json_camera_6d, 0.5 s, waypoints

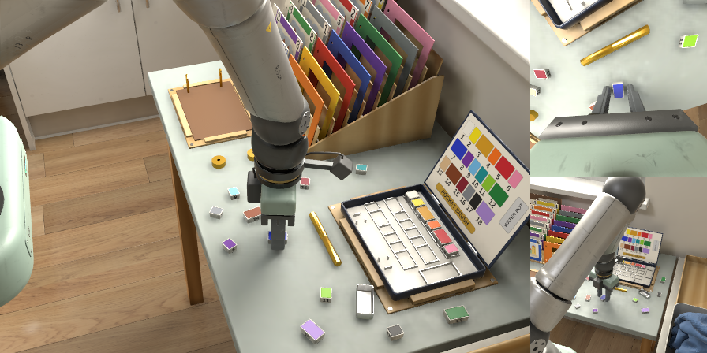R 20 86 960, 0 74 67, -4 67 -74, 30. Base. Camera 726, 0 -74 -67
{"arm": {"position": [0.020, 0.086, 0.960], "rotation": [0.999, 0.025, -0.030, -0.039, 0.672, -0.739], "gripper": 0.030}, "base": [0.000, 0.000, 0.000]}

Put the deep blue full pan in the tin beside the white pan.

{"arm": {"position": [0.020, 0.087, 0.961], "rotation": [0.999, 0.029, -0.034, -0.044, 0.672, -0.739], "gripper": 0.016}, "base": [0.000, 0.000, 0.000]}
